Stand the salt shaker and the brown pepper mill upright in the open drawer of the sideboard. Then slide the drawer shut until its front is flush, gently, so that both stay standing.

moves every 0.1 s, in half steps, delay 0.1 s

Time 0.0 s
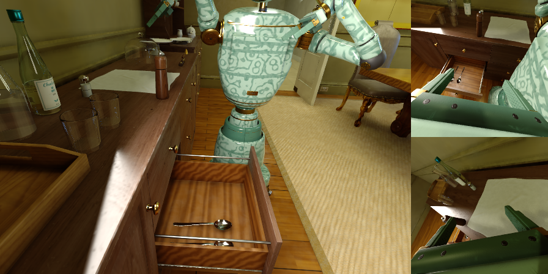C530 R433509543453561436446538575111e484453515 L584517486423562487496515599110e678533488

hold
R489506497501496501500
R469514491504488501497
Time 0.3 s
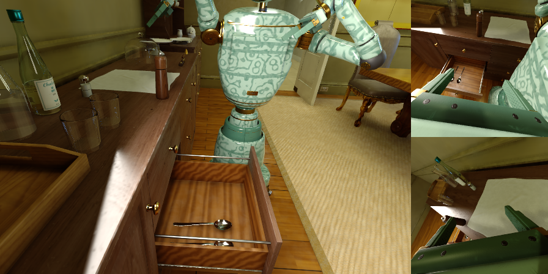C530 R433509543453561436445537575111e483453515 L584517486423562487496515599110e678533488

R449524482507480502500
R438532474511472503497 L499498501
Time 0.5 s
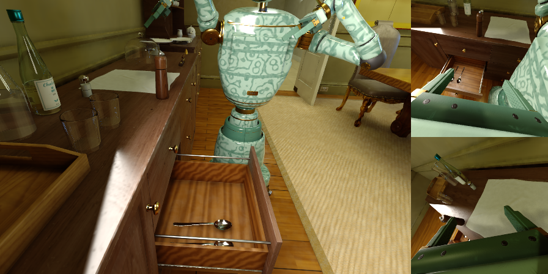C530 R428512541458562434440535572108e479454515 L584517486423562487496515599110e678533488

R441534465513468504500
R450534457513466507500
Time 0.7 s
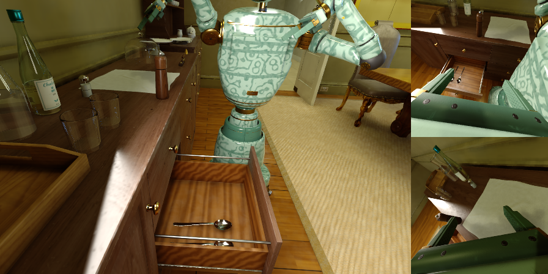C530 R421515537465565432431531566105e475456515 L584517486423562487496515599110e678533488

R465528450513466507500
R481524446513466507495
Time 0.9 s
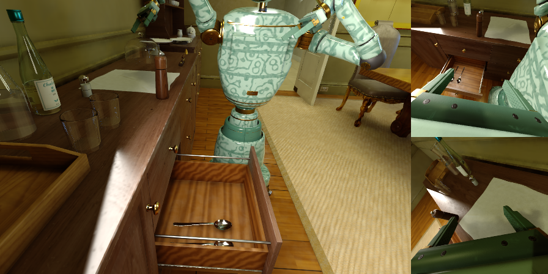C530 R417519530474568431421526555100e472459514 L584517486423562487496515599110e678533488

R499518439511466509500e507516470
R515514432511464509500
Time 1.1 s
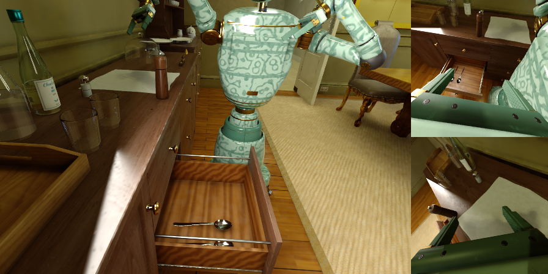C530 R417521524480570431414521546100e473460511 L584517486423562487496515599110e678533488

R531510425510464507500
R545504420510466507495
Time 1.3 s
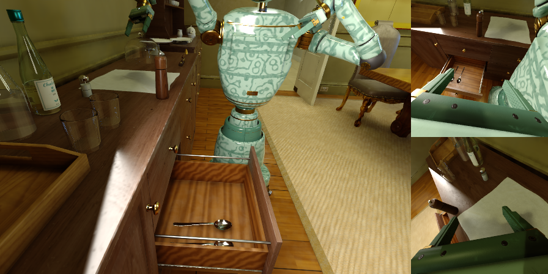C530 R420522518486572432409518537100e477461507 L584517486423562487496515599110e678533488

R556500417510466507500
R565500415510464507500
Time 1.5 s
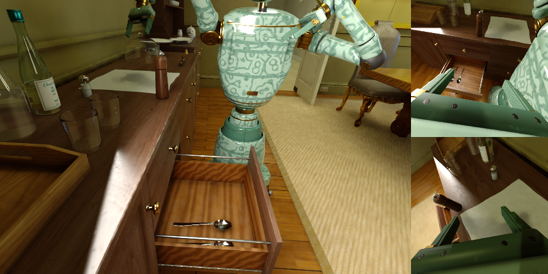C530 R427522506494574433404513524095e484461502 L584517486423562487496515599110e678533488

R568500412508464509500
R568500412508464509496e588502473
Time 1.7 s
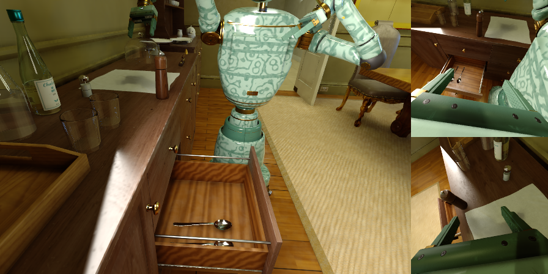C530 R434523497500576436401509512091e492462498 L584517486423562487496515599110e678533488

R568498412508464509500
R569496413507464510500
